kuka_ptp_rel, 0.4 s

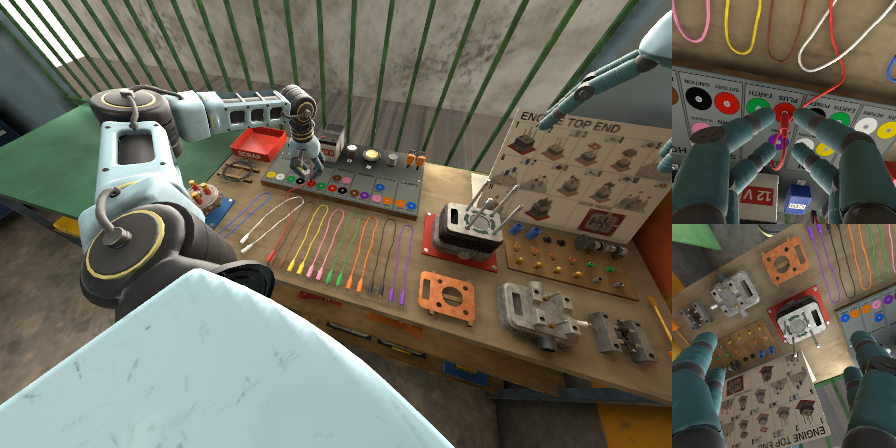R joints 126 -11 -127 24 -37 107 122, 548 -25 1228, 0 0 -100, 0 100 0, 112, tips 19 -66 131, 19 66 131, -19 66 131, -19 -66 131. L joints 99 80 -112 90 -93 73 136, 464 496 912, 9 6 -99, -58 81 0, 15, tips 19 15 131, 19 -15 131, -19 -15 131, -19 15 131. Torso joints 710. Base. Head 43 54. Camera 108 52 1400, 43 40 -81, 68 -74 0

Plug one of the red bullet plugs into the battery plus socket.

R: PTP_REL {A1 -0.29, A2 -0.31, A3 -0.07, A4 -0.72, A5 -0.06, A6 0.24, A7 -0.23}
L: PTP_REL {A1 -2.36, A2 -2.98, A3 -0.60, A4 -5.07, A5 3.78, A6 -0.57, A7 -2.92}
L: GRIP(12.6)
L: SET_thumb({thumb_x 0.0, thumb_y -0.9, thumb_z -0.2})
L: SET_index({index_x 0.0, index_y 0.3, index_z 0.1})
L: SET_middle({middle_x 0.0, middle_y 0.7, middle_z -0.2})
L: SET_ring({ring_x 0.0, ring_y -0.3, ring_z 0.0})
